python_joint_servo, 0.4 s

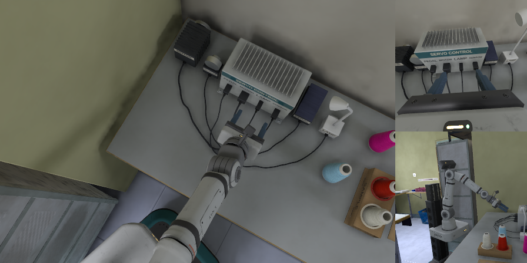R joints -16 7 121 -28 -4 -154, 622 168 145, 78 26 -57, 32 -95 1, 70. Torso joints 290. Base. Camera 343 83 1120, 14 17 -98, 74 -67 0
arm.servo_j([-0.279, 0.131, 2.107, -0.494, -0.068, -2.689])
arm.gripper.move(0.070)
torso.move(0.290)
base.move(0.000, 0.000, 0.000)

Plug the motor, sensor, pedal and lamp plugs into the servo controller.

finish()
